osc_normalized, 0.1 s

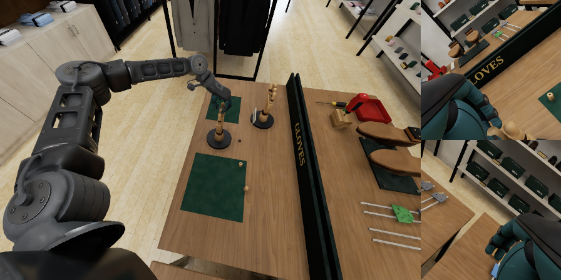R 422 -458 1123, 0 1 -100, 76 -65 0, 56, tips 15 11 124, 24 82 125, 6 82 125, -10 41 66. L 556 445 999, 3 -2 -100, -63 78 -3, 9, tips 15 -33 124, 24 -56 126, 6 -58 126, -10 -43 55. Base. Head 53 56. Camera 203 57 1522, 34 45 -83, 80 -60 0

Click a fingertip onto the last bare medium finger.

[0.000, 0.000, 0.000, 0.000, 0.000, 0.000, -0.16, 0.000, 0.000, 0.000, 0.000, 0.000, 0.000, 0.000, 0.000, 0.000, 0.000, 0.000, 0.000, 0.000, 0.000, 0.000, 0.000, 0.000, 0.000, 0.71, 0.000, 0.012, 0.001, 0.001, -0.012, 0.002, 0.000, -0.012, 0.001, 0.000, 0.000, 0.000, 0.000, 0.000, 0.000, 0.000, 0.000]
